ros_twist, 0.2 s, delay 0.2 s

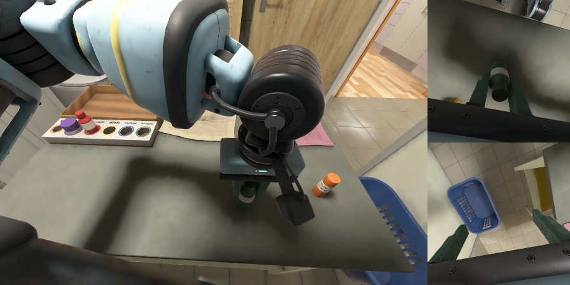R 420 -515 215, 0 0 -100, 0 100 0, 110. L 372 -21 80, -1 0 -100, -15 99 0, 30. Base. Head 11 49. Camera 224 15 375, 65 13 -75, 20 -98 0

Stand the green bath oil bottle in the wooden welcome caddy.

right_twist: {linear: {x: 0.000, y: 0.000, z: 0.000}, angular: {x: 0.00, y: 0.00, z: 0.00}}
right_gripper: {position: 0.110}
left_twist: {linear: {x: 0.080, y: 0.211, z: 0.024}, angular: {x: 0.00, y: 0.00, z: 0.00}}
left_gripper: {position: 0.023}
cmd_vel: {linear: {x: 0.000, y: 0.000}, angular: {z: 0.00}}
head: {pan: 0.00, tilt: 0.00}
